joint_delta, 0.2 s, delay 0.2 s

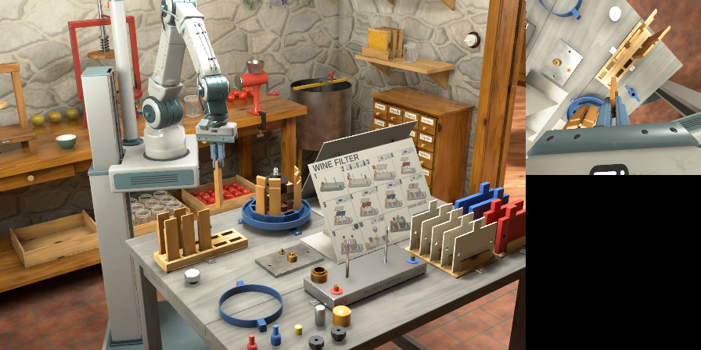R joints 49 17 -20 113 7 51 35, 234 -401 263, 0 0 -100, -95 30 0, 7. Torso joints 602. Base. Camera 200 -2069 882, 9 93 -37, 99 -11 -2

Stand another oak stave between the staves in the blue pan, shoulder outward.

R484478575456465561253493 B500500500
